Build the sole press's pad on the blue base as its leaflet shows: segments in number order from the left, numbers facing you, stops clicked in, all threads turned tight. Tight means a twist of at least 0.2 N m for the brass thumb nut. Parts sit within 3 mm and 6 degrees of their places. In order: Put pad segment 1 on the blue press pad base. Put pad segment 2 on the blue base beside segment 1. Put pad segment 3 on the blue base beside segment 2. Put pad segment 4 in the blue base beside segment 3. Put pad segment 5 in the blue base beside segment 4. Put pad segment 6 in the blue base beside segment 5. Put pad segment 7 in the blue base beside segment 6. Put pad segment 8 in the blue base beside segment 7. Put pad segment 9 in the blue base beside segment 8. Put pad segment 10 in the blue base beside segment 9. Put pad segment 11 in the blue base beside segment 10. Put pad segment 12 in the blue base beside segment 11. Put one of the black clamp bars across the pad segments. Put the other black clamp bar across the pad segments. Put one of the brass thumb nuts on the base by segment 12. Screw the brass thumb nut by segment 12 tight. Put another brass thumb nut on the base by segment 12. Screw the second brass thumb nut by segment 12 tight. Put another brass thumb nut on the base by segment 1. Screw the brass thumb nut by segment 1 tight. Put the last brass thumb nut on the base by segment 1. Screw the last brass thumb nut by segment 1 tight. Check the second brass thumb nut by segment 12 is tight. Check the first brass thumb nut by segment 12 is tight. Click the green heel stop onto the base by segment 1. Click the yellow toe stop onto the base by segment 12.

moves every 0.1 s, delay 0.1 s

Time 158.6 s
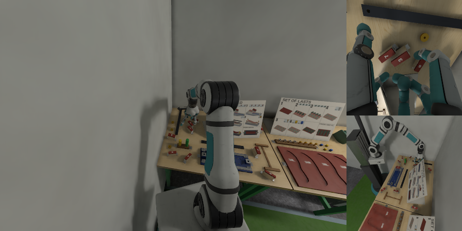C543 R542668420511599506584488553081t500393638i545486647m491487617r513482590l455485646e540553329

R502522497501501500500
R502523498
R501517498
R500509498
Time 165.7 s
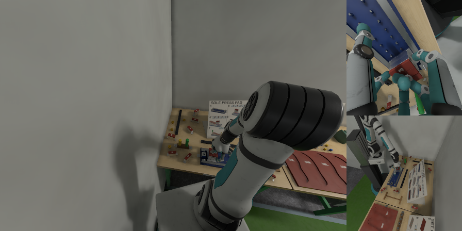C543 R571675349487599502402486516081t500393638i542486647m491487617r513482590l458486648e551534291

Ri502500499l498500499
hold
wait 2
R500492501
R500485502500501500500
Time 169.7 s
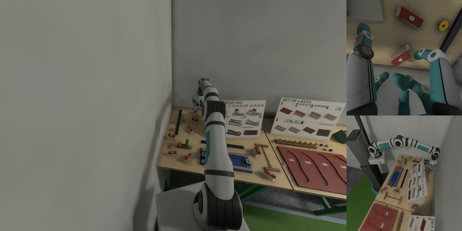C543 R557669461492599510440487579081t500393638i545485646m491487617r513482590l455485647e551590355

hold
hold
R501510499
R501521499
R501523500
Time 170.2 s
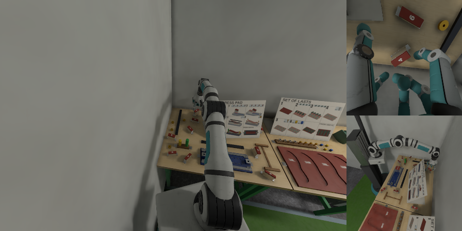C543 R557671462492599510440487579081t500393638i545485646m491487617r513482590l455485647e551591355

R500517500
R500509499
R500502498
hold
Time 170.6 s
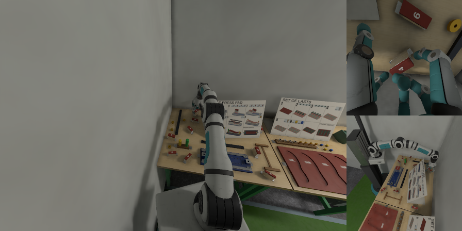C543 R557679462492599510440487579081t500393638i545485646m491487617r513482590l455485647e551594356

hold
Ri490503500l510503500
Ri491503501l509503501
R500499499i491503501l509503501
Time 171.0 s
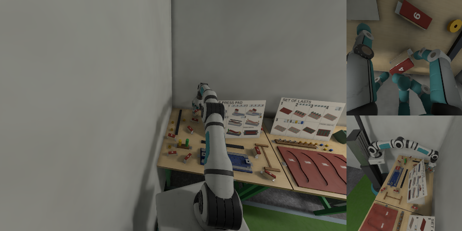C543 R557679462492599510440487579081t500393638i543486647m491487617r513482590l456486647e551594356

Ri492503500l508503500
hold
Ri494502499l505502499
Ri492502498l507502498
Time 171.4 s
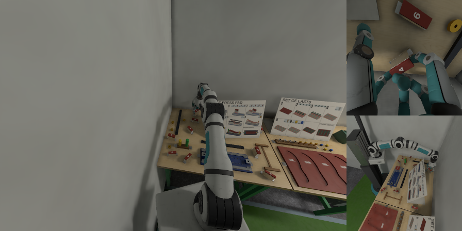C543 R557679462492599510440487579081t500393638i535489648m491487617r513482590l465489648e551594356

Ri489502497l510502497
Ri486502496l513503496
Ri484502495l515502495
Ri484501494l516502494
Rl516500494
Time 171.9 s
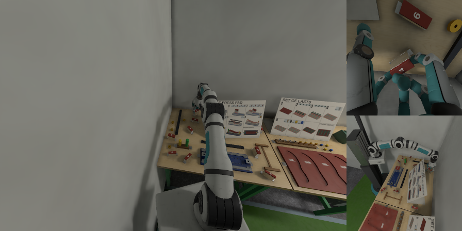C543 R557679462492599510440487579081t500393638i533490647m491487617r513482590l466490647e551594356

R500497498
R498489494
R495480487500498500500
R490471476501496500500
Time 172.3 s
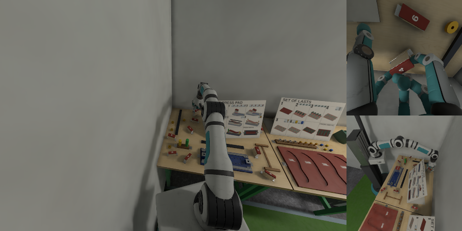C543 R556676460492599510439487578081t500393638i533490647m491487617r513482590l466489647e551591355

R485467466501494499500
R481468457499491498500
R478472451498488497500
R477477448497486497500
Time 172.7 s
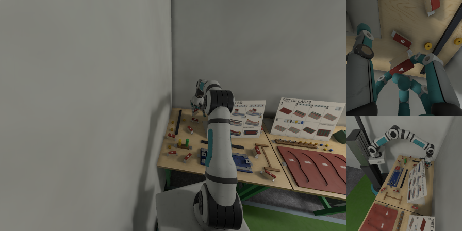C543 R550664444493599510431488571081t500393638i533490647m491487617r513482590l466489647e548569344

R478482445496485496500
R486487444495483496500
R496490443495482496500
R512492444496481497500
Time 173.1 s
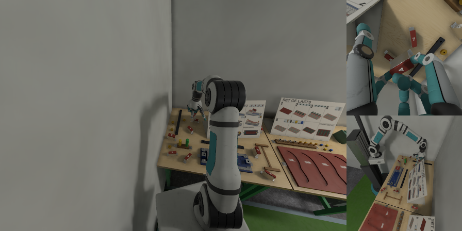C543 R542657420497600504415495553081t500393638i533490647m491487617r513482590l466489647e543551328

R525494446497482498500
R536496450498483499500
R542497454498484499500
R545498456499485499500
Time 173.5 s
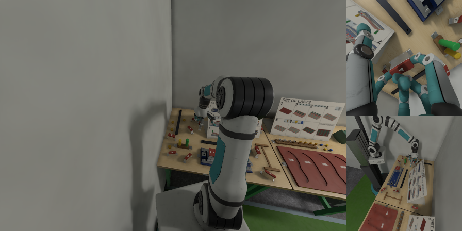C543 R554655398499600501404499528081t500393638i533490647m491487617r513482590l466489647e545541311

R546499458499485499500
R546501457499486500500
R545502456499488500500
R540505454500491501500
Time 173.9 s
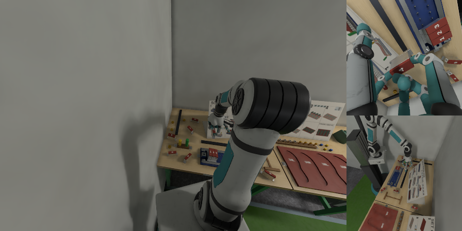C543 R574655379499600501400499507081t500393638i533490647m491487617r513482590l466489647e549536299

R532508452500494502500
R516514455500500503500
R500519459500506504500
R488522465500510505500
